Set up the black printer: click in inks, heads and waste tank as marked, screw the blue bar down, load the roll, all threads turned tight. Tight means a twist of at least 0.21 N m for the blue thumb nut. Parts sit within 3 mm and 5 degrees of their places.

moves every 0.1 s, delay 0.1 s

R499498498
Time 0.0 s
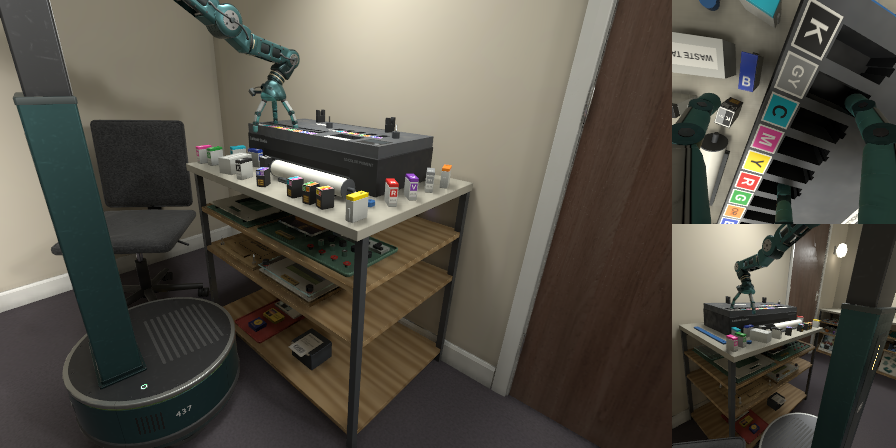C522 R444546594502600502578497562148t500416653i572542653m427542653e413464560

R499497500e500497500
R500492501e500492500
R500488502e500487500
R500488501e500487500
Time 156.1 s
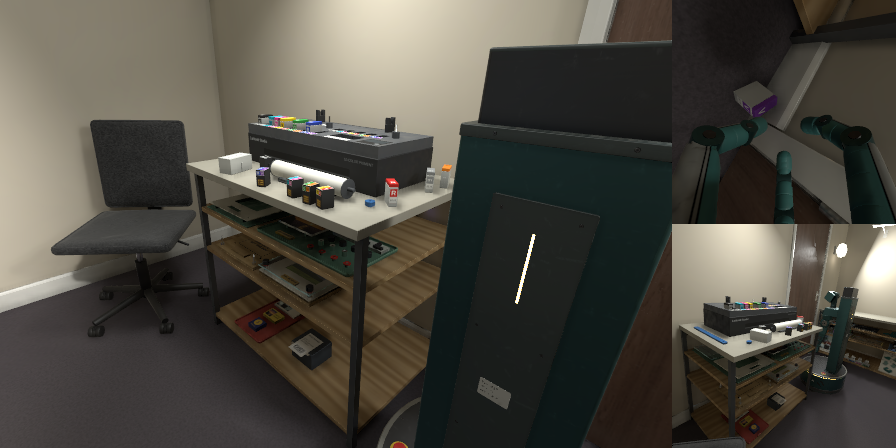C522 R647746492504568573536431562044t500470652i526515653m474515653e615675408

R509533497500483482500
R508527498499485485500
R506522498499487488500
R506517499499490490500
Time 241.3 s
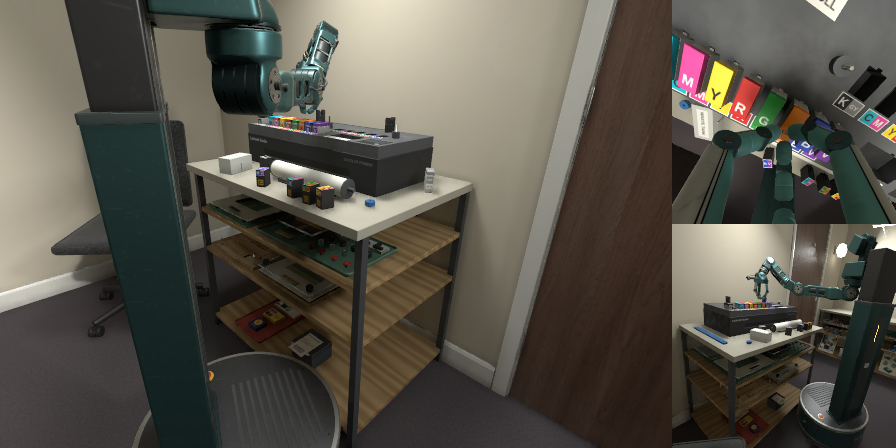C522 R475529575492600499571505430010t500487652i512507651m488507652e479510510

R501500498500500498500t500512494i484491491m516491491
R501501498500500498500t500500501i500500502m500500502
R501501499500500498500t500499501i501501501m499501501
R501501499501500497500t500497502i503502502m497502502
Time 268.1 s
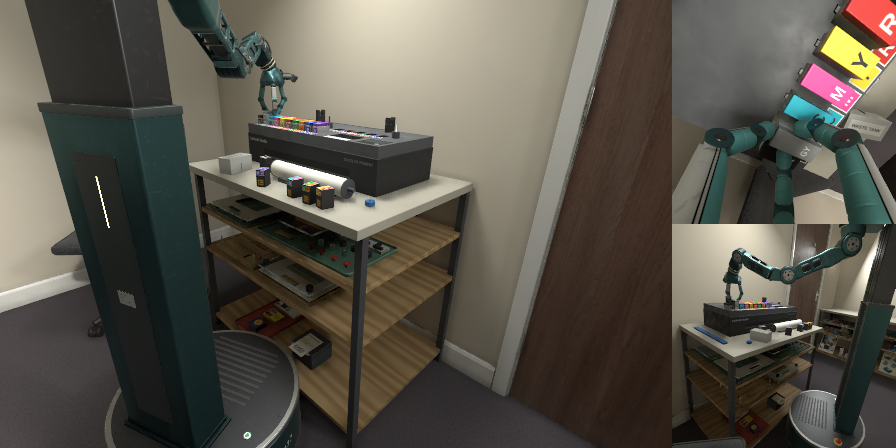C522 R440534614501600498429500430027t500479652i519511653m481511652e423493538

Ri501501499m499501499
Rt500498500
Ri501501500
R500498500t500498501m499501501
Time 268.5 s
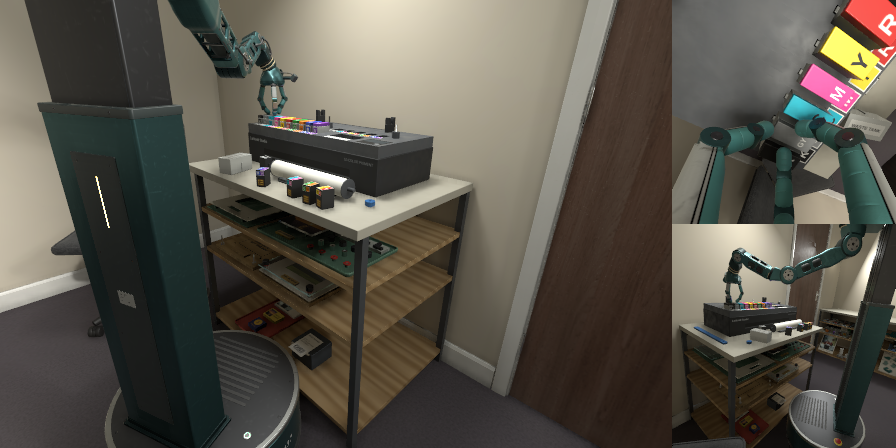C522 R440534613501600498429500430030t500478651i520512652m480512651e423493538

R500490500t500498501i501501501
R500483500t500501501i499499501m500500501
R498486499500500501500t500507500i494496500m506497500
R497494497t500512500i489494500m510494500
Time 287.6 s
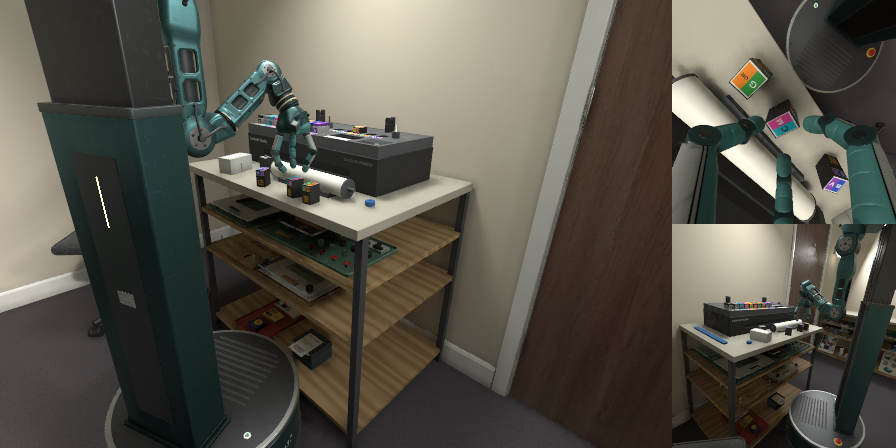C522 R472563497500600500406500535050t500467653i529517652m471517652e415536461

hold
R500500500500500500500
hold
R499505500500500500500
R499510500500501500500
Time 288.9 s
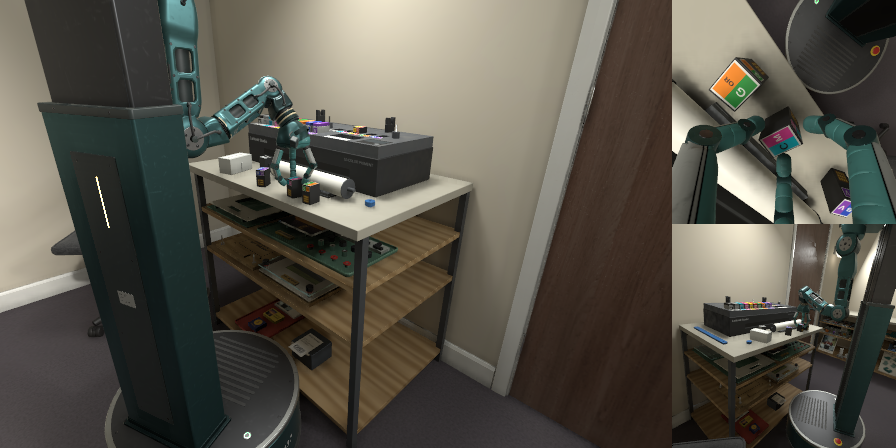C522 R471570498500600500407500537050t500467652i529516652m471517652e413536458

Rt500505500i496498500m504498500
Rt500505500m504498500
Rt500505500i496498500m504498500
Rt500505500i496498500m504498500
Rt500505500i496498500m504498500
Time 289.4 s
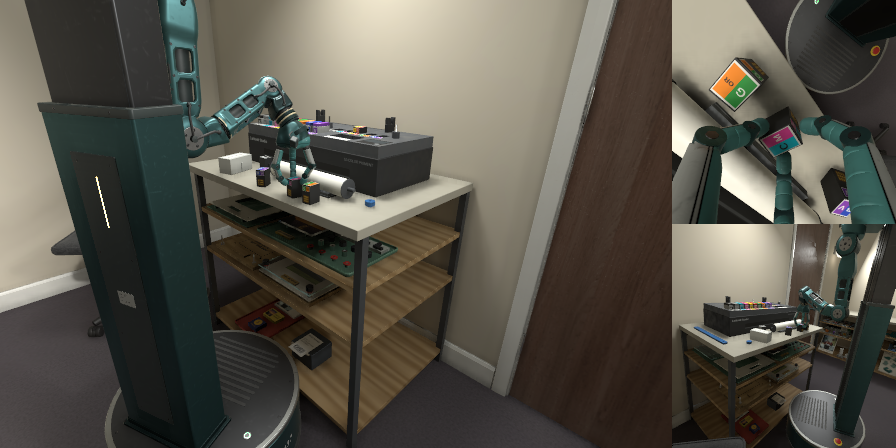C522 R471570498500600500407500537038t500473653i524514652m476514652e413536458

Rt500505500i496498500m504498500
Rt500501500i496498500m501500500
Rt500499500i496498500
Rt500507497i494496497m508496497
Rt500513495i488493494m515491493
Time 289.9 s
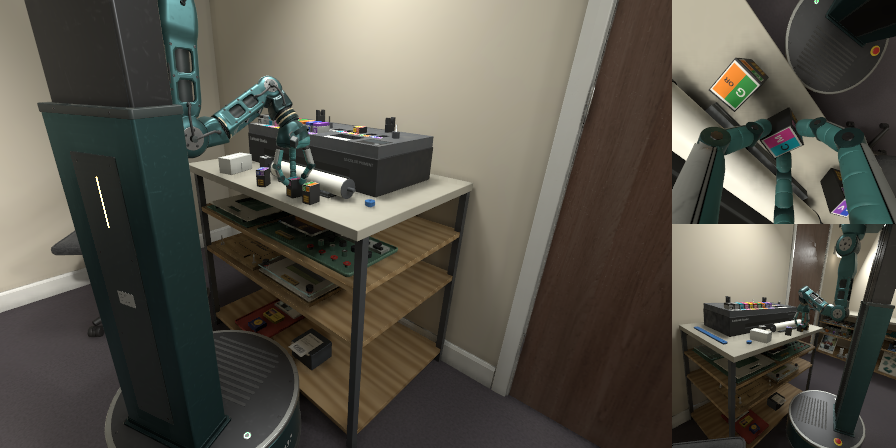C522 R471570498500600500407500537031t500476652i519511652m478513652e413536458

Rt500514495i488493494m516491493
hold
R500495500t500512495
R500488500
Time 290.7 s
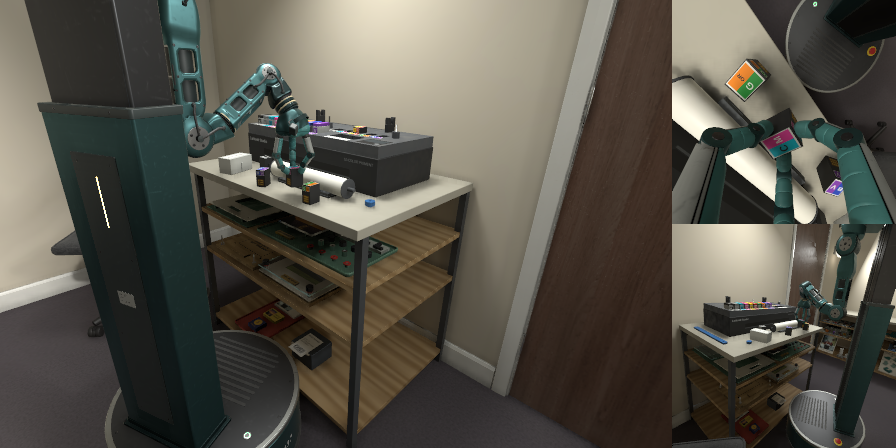C522 R471560498500600500407500537030t500477652i519511651m478512652e416536462

R500499500t500514494i486492493m517489492
Rt500516493i484491492m519488490
R501498500t500517492i484490491m520487489
R501486500m520487489
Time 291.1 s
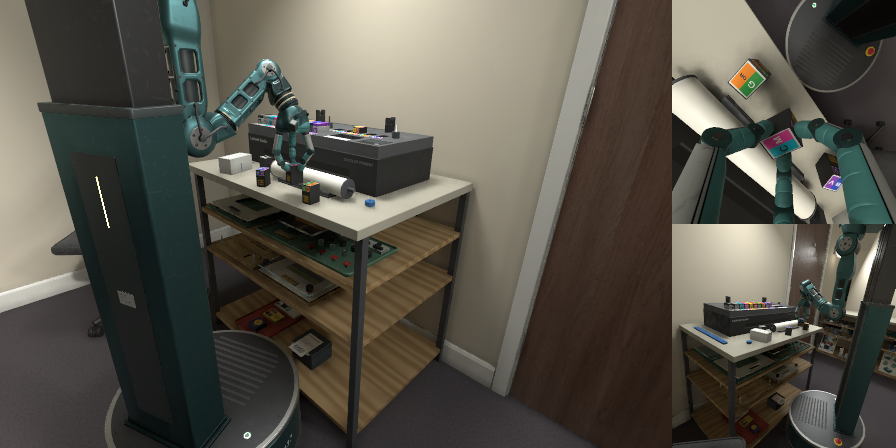C522 R471560498500600500407500536029t500478652i518511651m479512652e416536462

R501473502500499499500m520487489
R507465511501492496500m520487490
R514464523502484492500m520486490
R521464535502482490500m520486490
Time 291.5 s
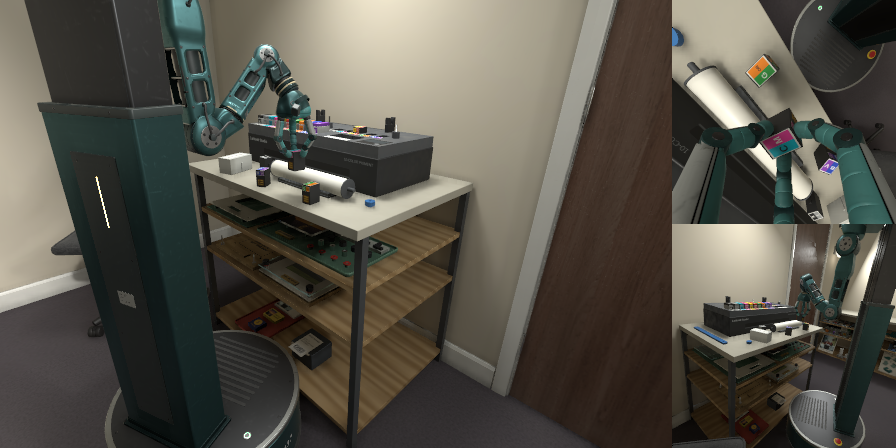C522 R475547502506600502404505526029t500478652i518511651m479512652e423536469

R524465543503483491500m519486489
R525466547503486494500m519486489
R525467548503489495500m519486489
R526471550503494498500m519486489
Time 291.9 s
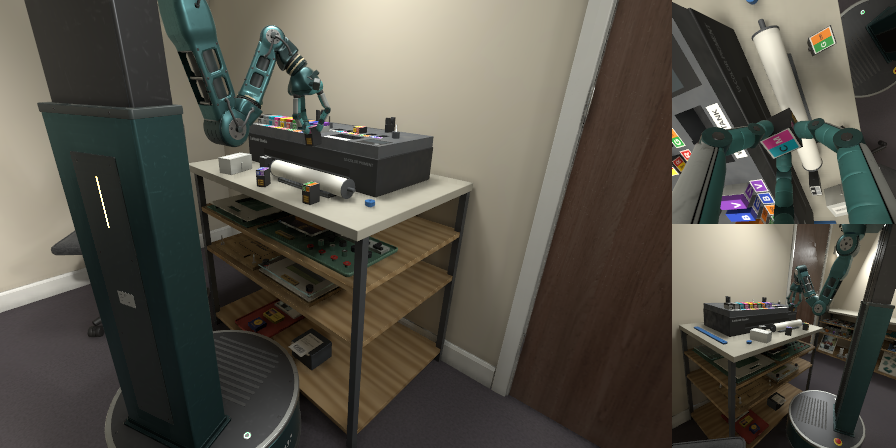C522 R487532523516598507401515505029t500478652i518511651m479512652e435531486

R527476552503498501500m519486489
R528482554502503504500m519486489
R529488555502506507500m519486489
R530492555502509508500m519485489
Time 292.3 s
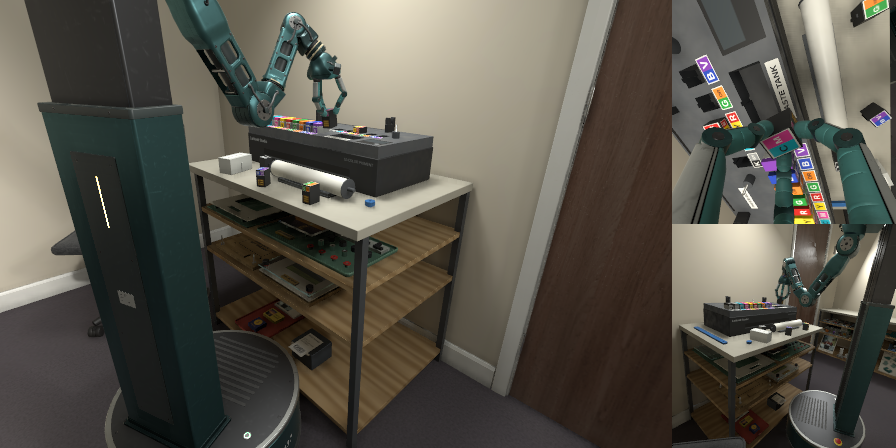C522 R498525542510599509401509508029t500478652i518511651m479512652e448520504

R529494554502510507500m519485489
R525495549502509505500m519485489
R522496543502508503500i485491492m519485489
R516505531502507502500m519485489
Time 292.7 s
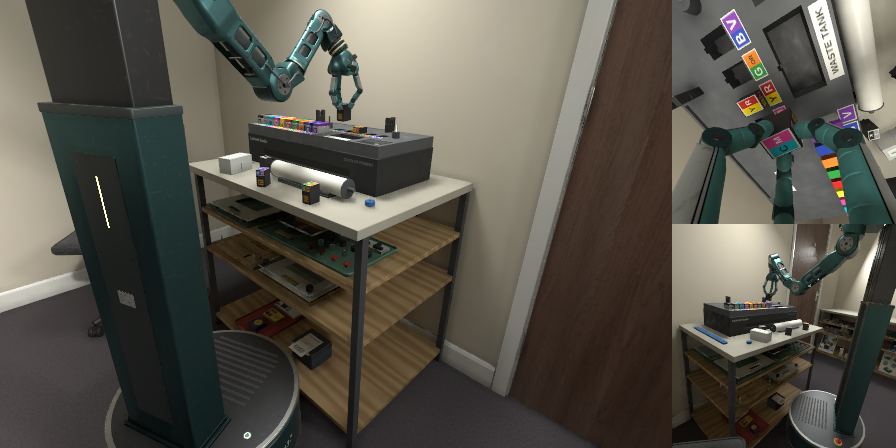C522 R509523563503599510402501521029t500478652i518511651m479512652e458504518

R511514522502505501500m519485489
R506521511502503500500m519485489
R503521504m519485489
R500514499m519484489
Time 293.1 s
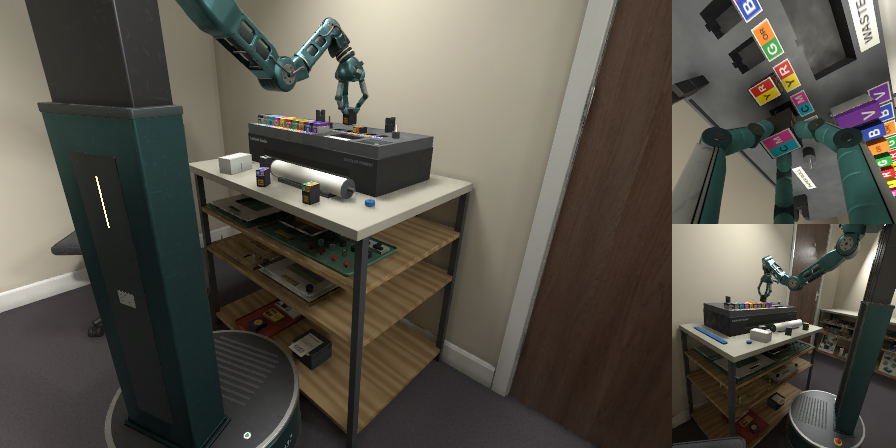C522 R513530569503599512403499525029t500478652i518511651m479512652e459502519

R500506499m519484489
Rt499517492m518484488
R500500500t499517492m518484488
Rt499517492m518484488
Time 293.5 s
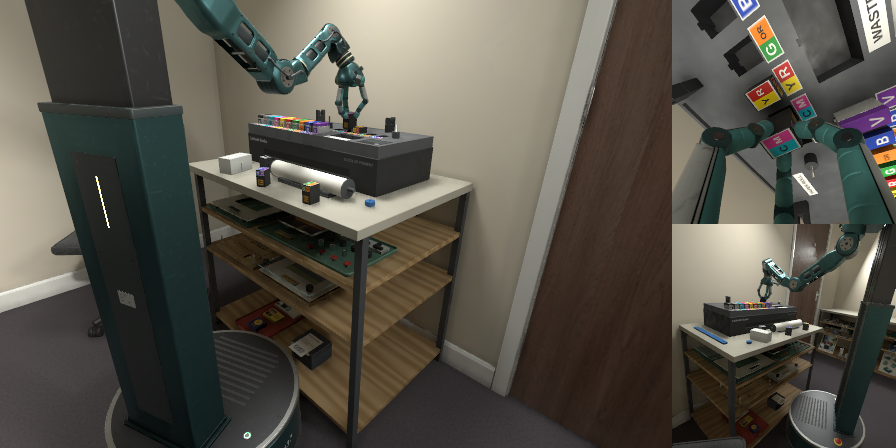C522 R513531568503599512403500525029t500478652i518511651m479512652e458503518

R500501500t499517492m518484489
R500503499501499501500t499517492m518484489
R500504499t499517492m518484489
R500503499500499500500t499517492m518484489
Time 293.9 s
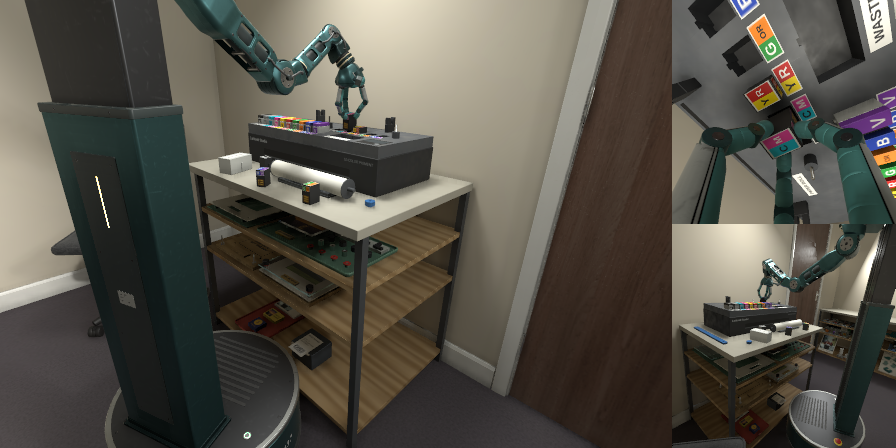C522 R513532568502599513403499524029t500478652i518511651m479512652e459504518

R500502499t499517492m518484489
R499502499499500499500t499517492m518484489
R498501499499500498500t499517492i486492493m518484489
R497500500497500497500t499517492m518483489
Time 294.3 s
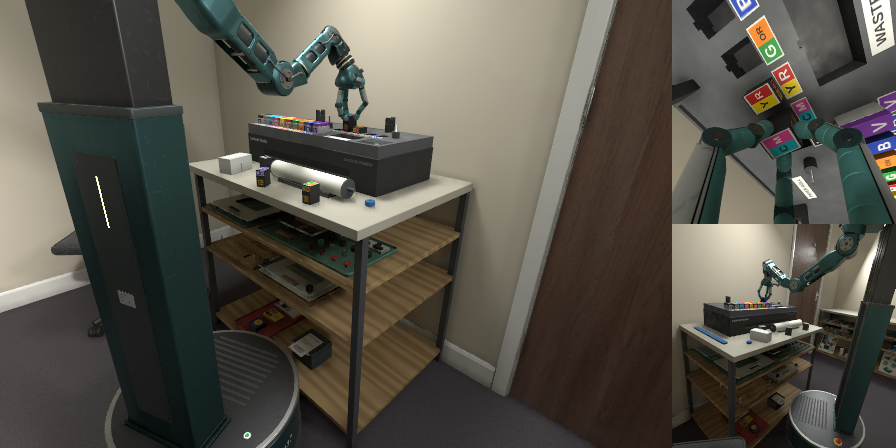C522 R512533568503599512403500524029t500478652i518511651m479512652e458504518

R498501502495500498500t499517492m518483489
R499503505492500500500t499517492m518483489
R501505505493500501500t499517492m518483489
R502506503495500502500t499516493m518483489
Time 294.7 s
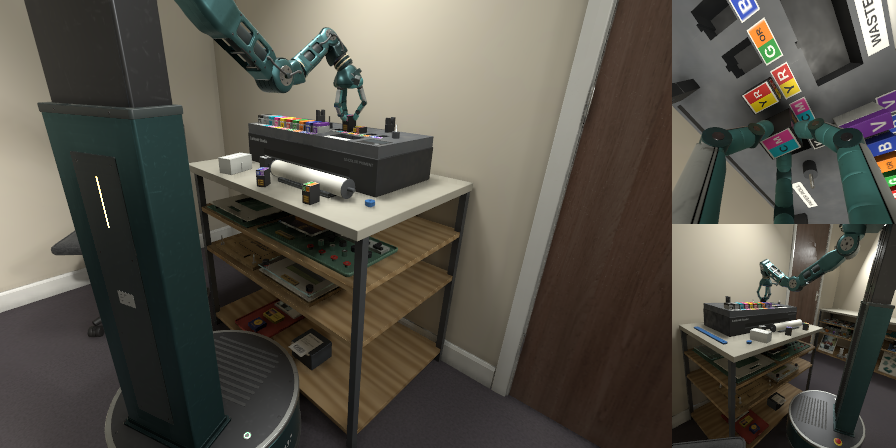C522 R512534569504600503403503524029t500478652i518511651m479512652e458501521

R501506501497500502500t499517492m518483489
R501504500t499517492m518483489
R500504500t499517492m518483489
Rt499517492m518483489
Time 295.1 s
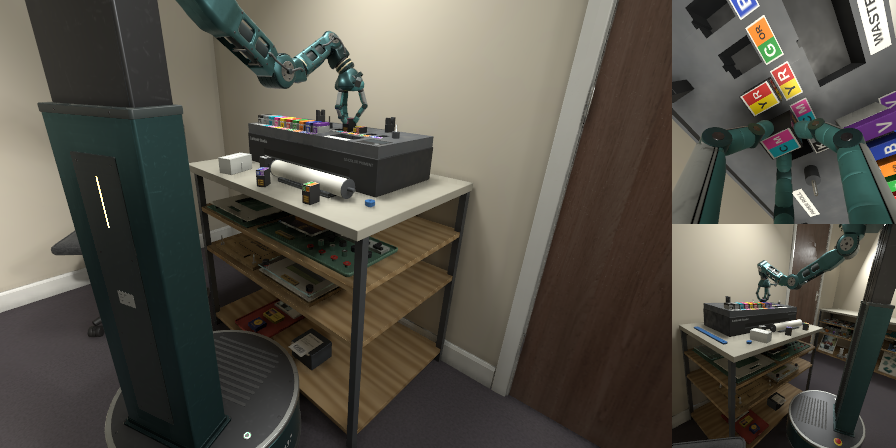C522 R512536570502600500403502524029t500478652i518511651m479512652e458499522

Rt499517492m517483489
Rt499517492m518483489
Rt499517492m518483489
Rt499510495i492495496m511490494
Rt500502499i498499499m502498499
Rt500499500i501500500m499500500
Rt500499500i501501500m499501500
Rt500498500i502501500m499501500
Rt500498500i502501500m499501500
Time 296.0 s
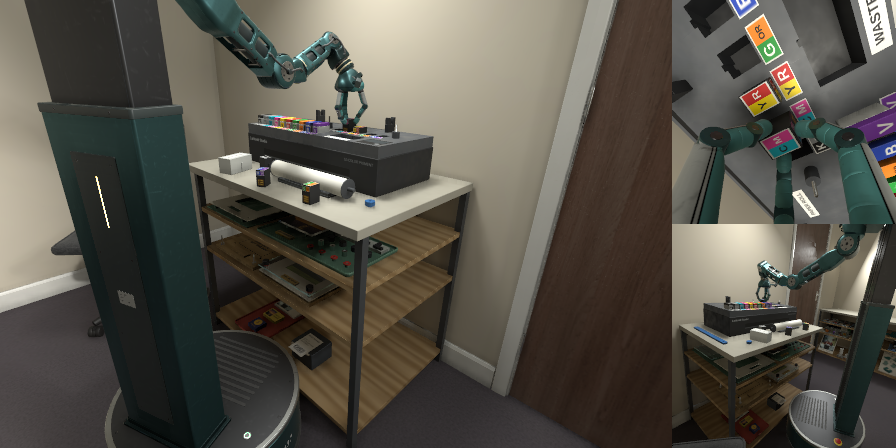C522 R512536569502600500403502524033t500475652i520511651m477514652e458499522

Rt500497500i503502500m498501500
hold
Rt500498500i502501500
Ri502501501
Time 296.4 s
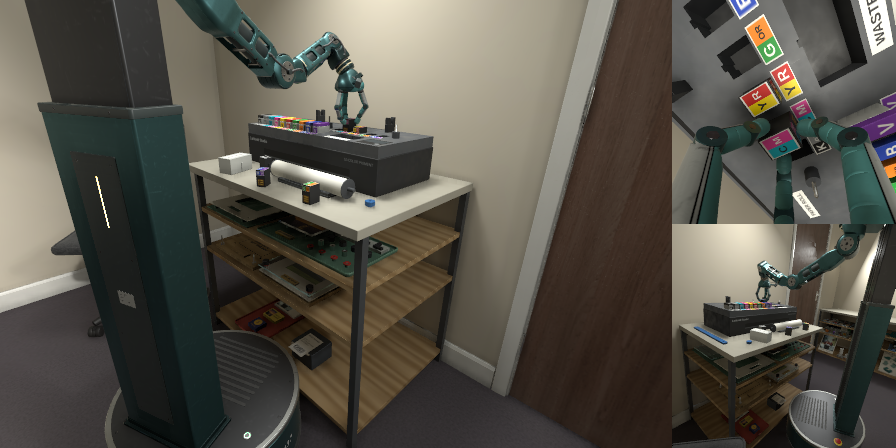C522 R512536569502600500403502524039t500472652i523513651m475515652e458500522

R500496500t500499500i502501501
R500487500t500499500
R500482500t500504500i497498500m503498500
R501488501t500510500i492495500m508495500
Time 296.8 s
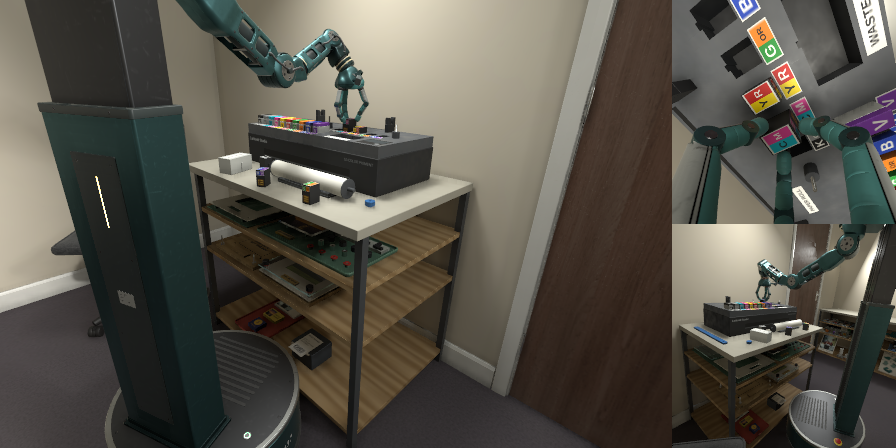C522 R512531570502600501403502524037t500473652i523513652m476514652e459498523

R501497501500500501500t500512500i490494500m510494500
Rt500512500i490494500m510494500
R500501501t500505500i495497500m510494500
R500500501t500505500i495497500m504497500
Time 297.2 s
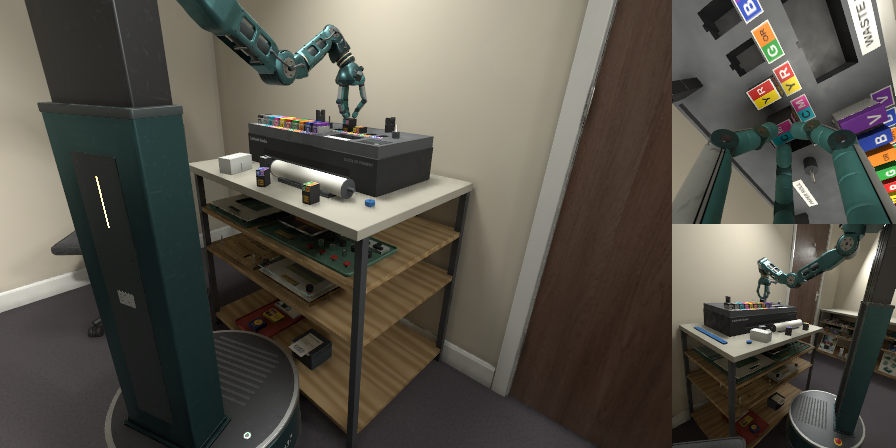C522 R513532570501600500403501524013t500486653i513508653m488507653e459497523

R500500502500500501500t500501500i498499500
Rt500505498i494497497m504498497
R501500501t500501500i499499500m501499500
R501500501t500504499i495497498m505497498
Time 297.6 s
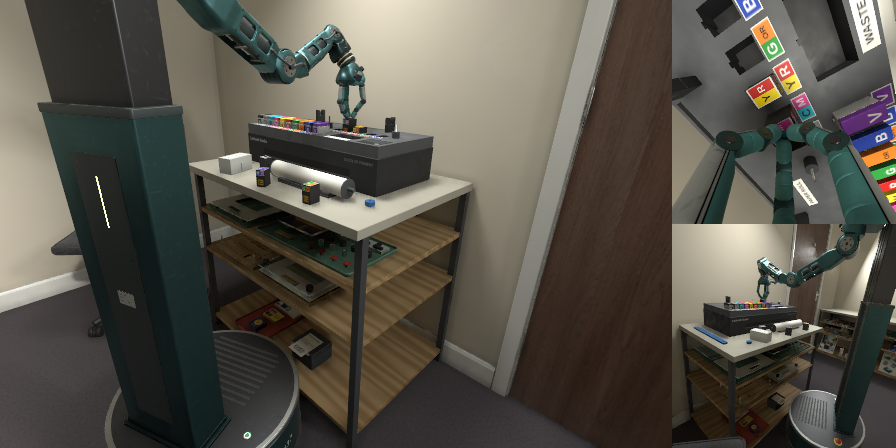C522 R513532570501600500403500524005t500489652i509505651m490506651e460496524

R501502501t500508496i489494494m511494494
R500507500t500500501i501500501m499500501
R500512500499500501500
R500514500t500497502
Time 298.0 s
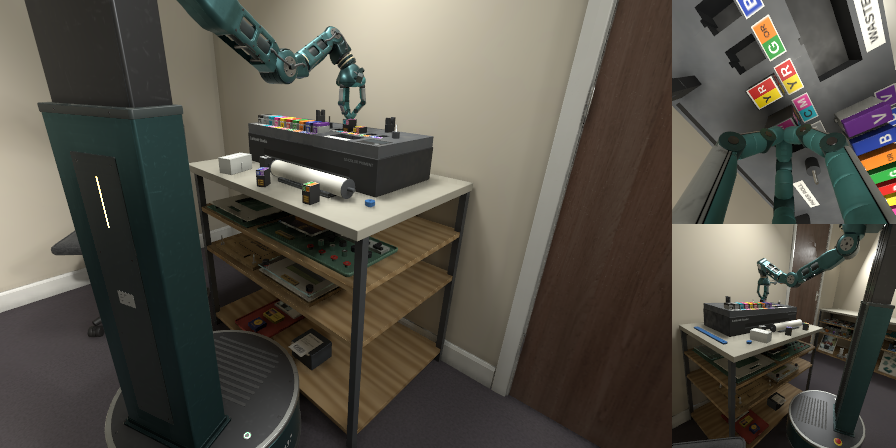C522 R513533571500600500403500524002t500491652i508504651m492505651e460496523

R500515500t500497501
R499515500500500500500i503502501
R500517500t500496501i503502502m498501502
R500520500t500496502m497502502
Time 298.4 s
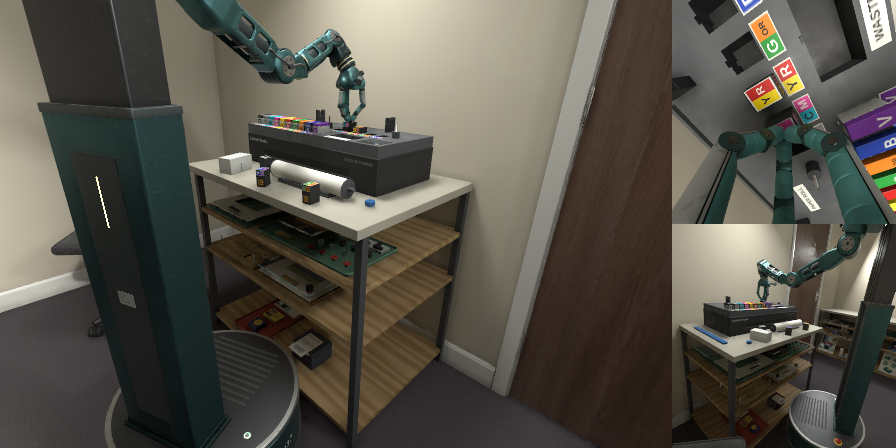C522 R513537571501600501403500524002t500490651i508505651m492505651e459497523

R501518500i504502502
R501516499t500496502m497502502
R500516499i504502503m496502503
Rt500495503
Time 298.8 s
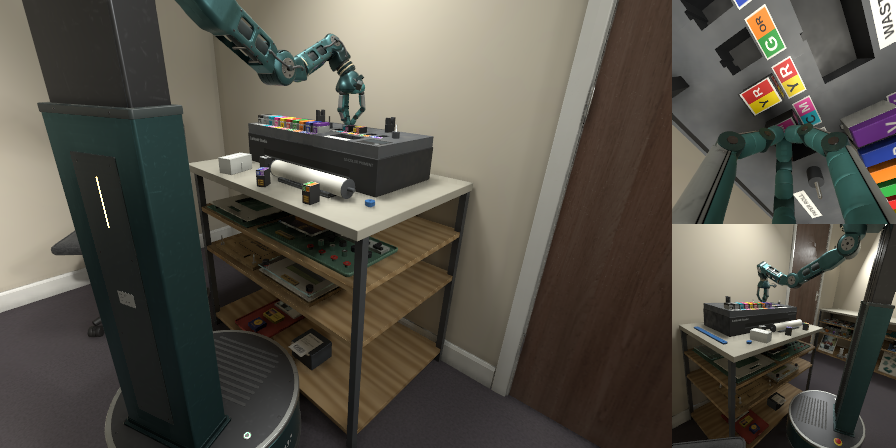C522 R513538571501600501403501524002t500490651i508505651m492505651e459498523

Rt500494503i505503503
Rm495503503
Ri505503503
R501510499t500488503i510506503m490506503
R500496499t500481503i517510503m483510503
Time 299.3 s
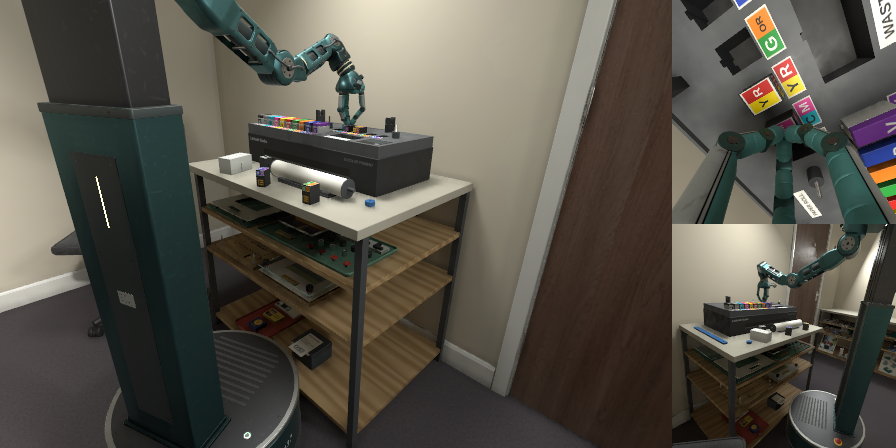C522 R513538571501600501403501524003t500490651i508505651m492505652e459498523

R495484495499499501500t500473502i524514502m476514502
R484479488500495500500t500475500i521512500m478512500
R470483478500492500500t500491499i509505499m491505499
R461488471501489500500t500501499i501500499m499500499
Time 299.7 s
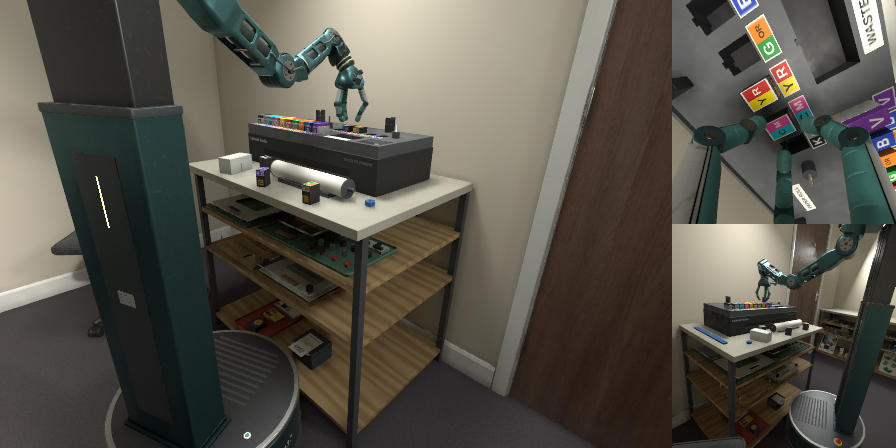C522 R509532568500600501402500520057t500462653i531518653m469518653e456503520

R458494468502487499500t500506499i497498499m503498499
R455500466503485498500
R453506464502484497500
R450514462501485497500
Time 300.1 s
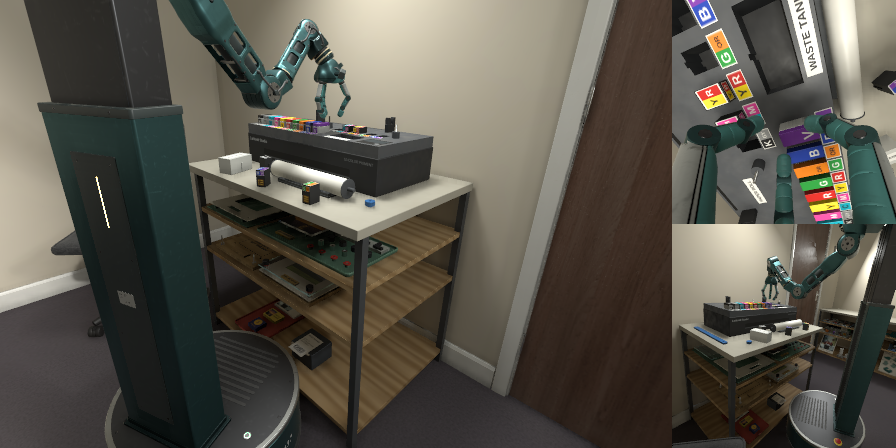C522 R491530555503600505400503501051t500467652i529517652m470517652e444519508

R450521462499487498500
R450528464498490499500
R453532467497492501500
R455534469497494503500
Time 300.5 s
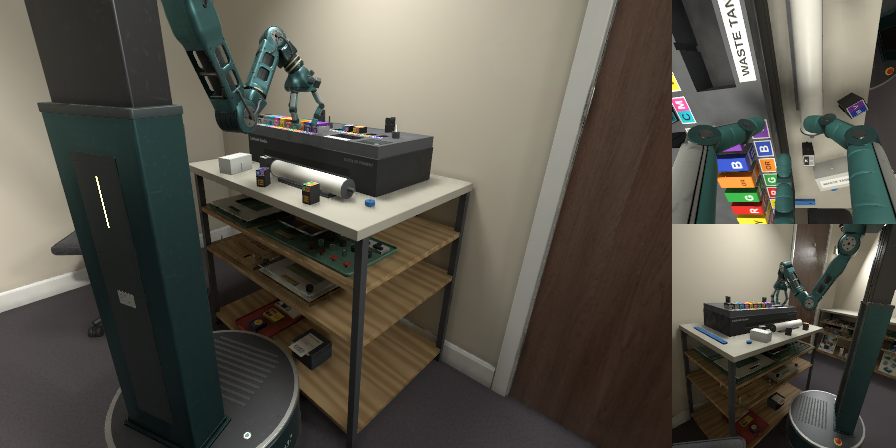C522 R467541539505600504402506483051t500467652i529517652m471517652e429531490

R457533470497495503500
R460530471497496503500
R465526475498496502500
R472524480498496502500
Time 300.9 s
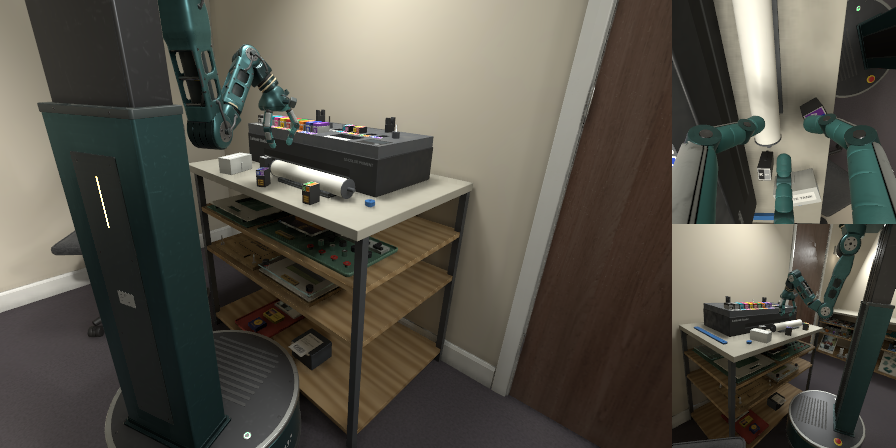C522 R452552529502600501403502477051t500467652i529517652m471517652e420536471

R480523485499496502500
R488523491
R494519496
R499511499
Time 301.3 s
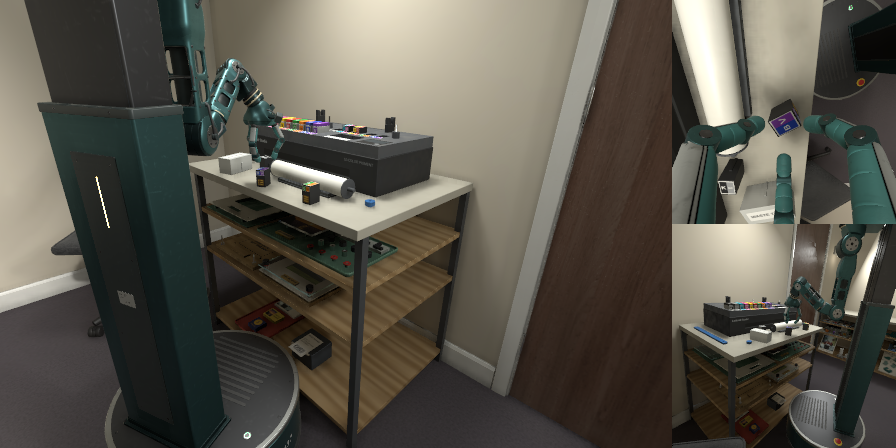C522 R444563523500600500404500473051t500467652i529517652m471517652e418536461

R500503501
hold
hold
hold
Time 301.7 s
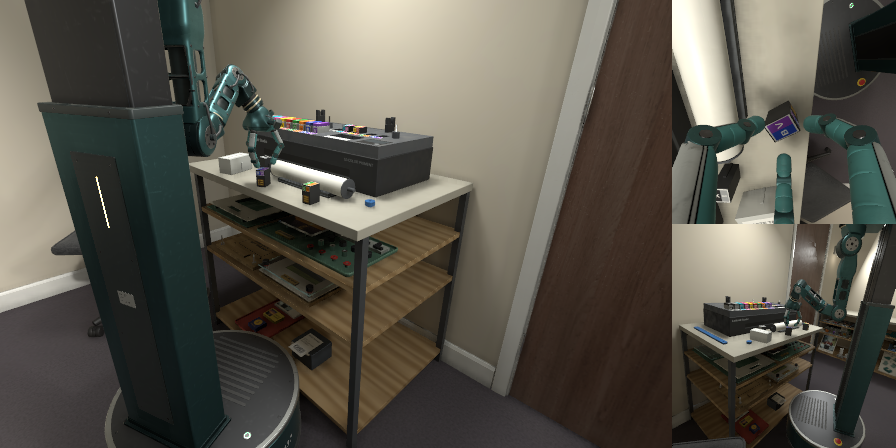C522 R444563524500600500404500473051t500467652i529517652m471517652e418536460

R500505500
R500511500499501500500
R500515499
R500515500
R500512500
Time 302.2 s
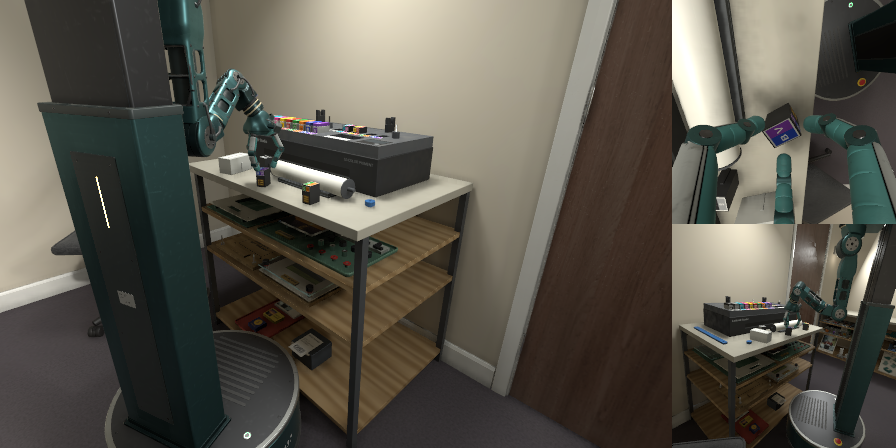C522 R444568523500600499404500474051t500467652i529517652m471517652e417536459

R500507500
hold
hold
hold
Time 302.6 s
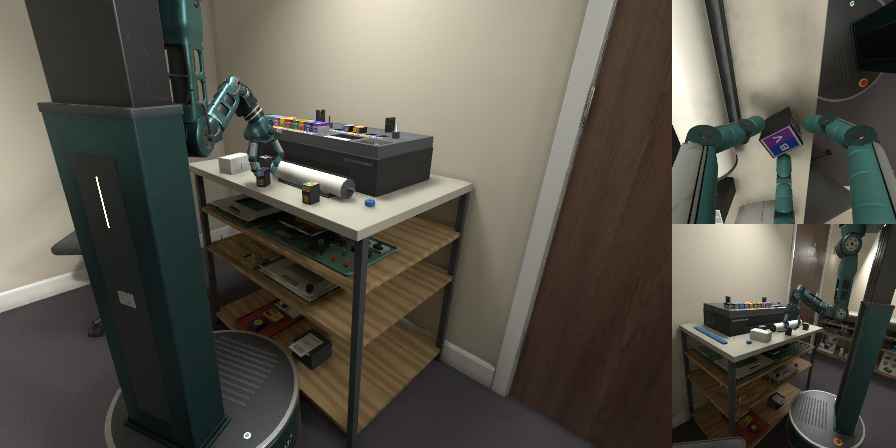C522 R444570523500600499404500474051t500467652i529517652m471517652e417536458

Rt500505500i496498500m504498500
hold
Rt500505500i496498500m504498500
Rt500505500i496498500m504498500
Rt500505500i496498500m504498500
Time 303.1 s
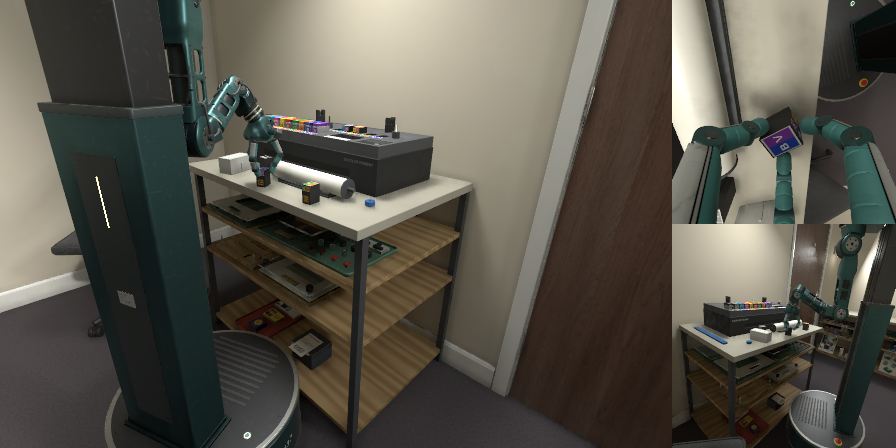C522 R444570523500600500404500474040t500473652i525514652m475514652e417536458

Rt500505500i496498500m504498500
Rt500505500i496498500m504498500
Rt500499500i496498500m500500499
Rt500504498i496498498m505497498
Rt500510496i489494495m513493495
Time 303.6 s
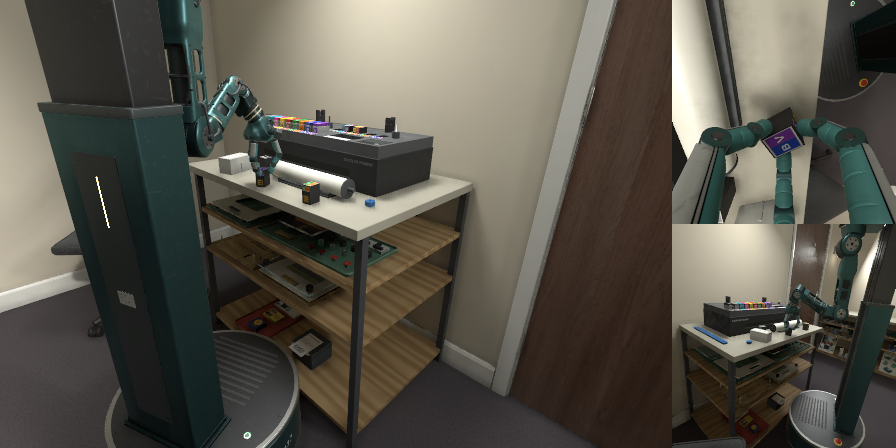C522 R444570523500600500404500474034t500476653i521512652m477513652e417536458

Rt500516493i484491491m519489491
Rt500512495i488493494m515491493
R500497500
R500491500
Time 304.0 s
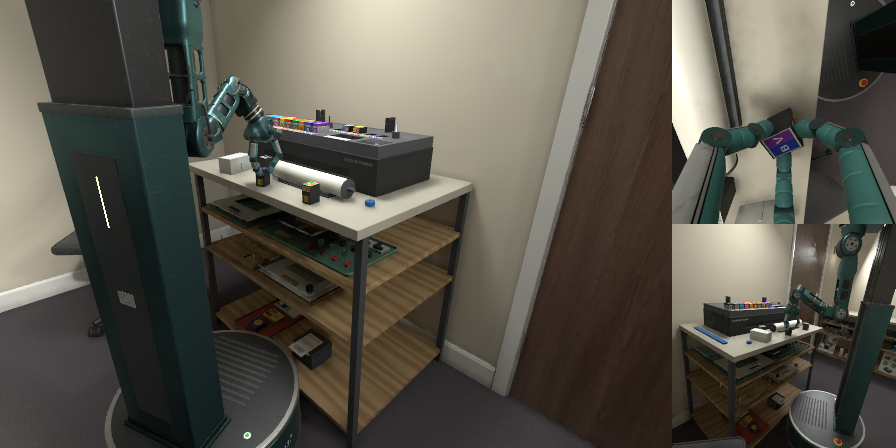C522 R444570523500600499404500474030t500477652i519511651m478513652e417536458

R500483500
R500474500
R500475500
R500486500
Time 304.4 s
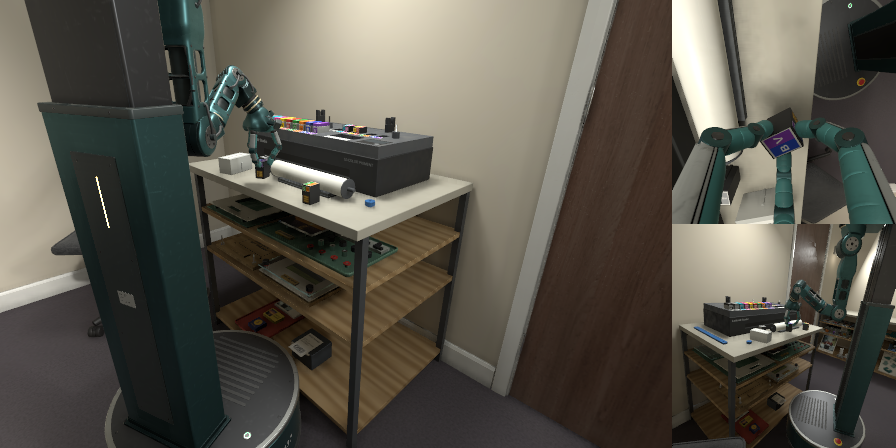C522 R444561523500600500404500474030t500477652i519511651m478513652e418536462

R499497500500500500500t500513494i487492494m516490492
Rt500515494i485491493m518488491
Rt500516493i483490492m520487490
R501492500m520487490
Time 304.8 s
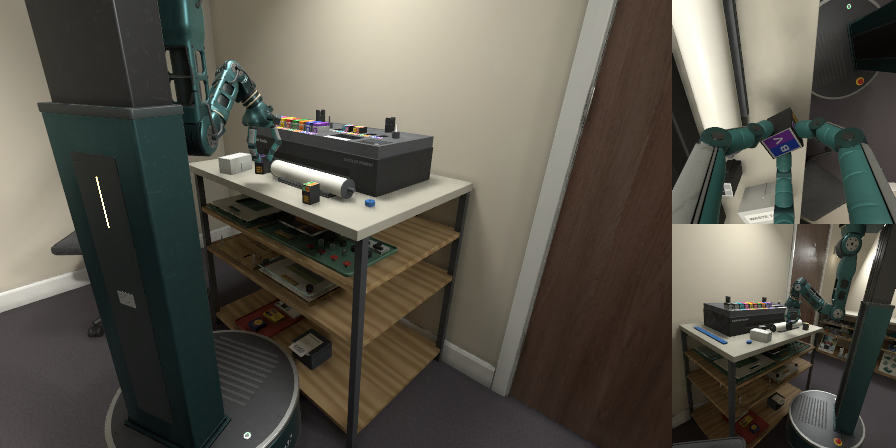C522 R444560523500600500404500474030t500478652i519511651m478512652e418536462

R501478500m519487490
R509467502502500498500m519487489
R523465506504498495500m519487489
R538466509505499494500m519487489
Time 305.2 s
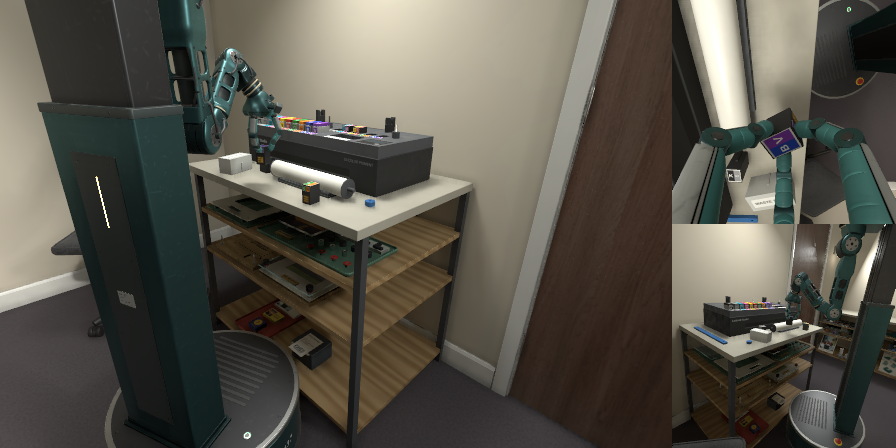C522 R448549524503600503404504473030t500478652i519511651m479512652e419536469

R549469511505502494500m519487490
R555470511504506495500m519487490
R555471511503508496500m519487490
R555472511503509497500m519487490
